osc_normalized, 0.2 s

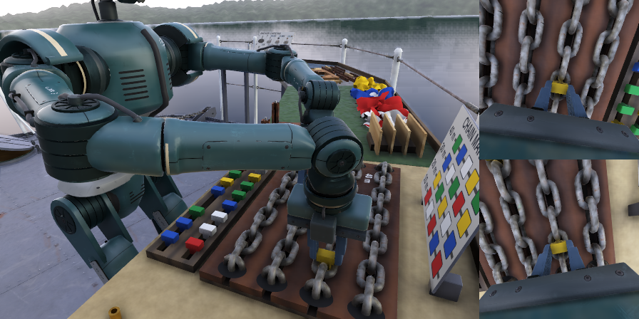R 587 -181 43, 1 22 -98, 100 0 1, 29. L 517 0 42, 1 -21 -98, -100 1 -2, 29. Base. Camera 640 -607 399, -39 82 -41, 91 42 -3

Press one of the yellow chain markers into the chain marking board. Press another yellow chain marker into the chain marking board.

[0.000, -0.001, 0.103, 0.003, 0.002, -0.005, 0.30, 0.006, 0.001, 0.093, 0.005, -0.006, 0.002, 0.21, 0.000, 0.000, 0.000]
